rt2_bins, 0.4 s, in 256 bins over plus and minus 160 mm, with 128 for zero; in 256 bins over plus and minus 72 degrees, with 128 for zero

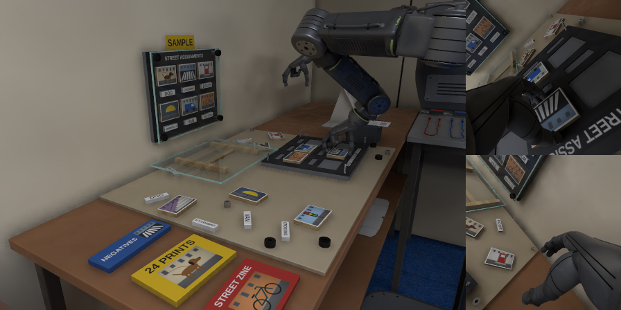R 573 -265 223, -1 0 -100, 98 21 -1, 69, tips 13 -1 104, 20 80 105, 5 81 105, -8 34 56, -18 32 51. L 334 -57 39, 0 0 -100, -100 -6 0, 55, tips 12 -5 105, 20 -73 106, 5 -73 105, -9 -35 47, -18 -35 43. Base. Camera 59 1018 394, 51 -80 -32, -85 -53 -2

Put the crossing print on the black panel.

0 150 154 70 128 128 148 53 128 126 127 128 128 127 128 128 128 128 128 128 128 129 127 134 145 154 128 128 128 54 128 130 128 128 125 128 128 126 128 128 128 129 128 128 130 128 128 128
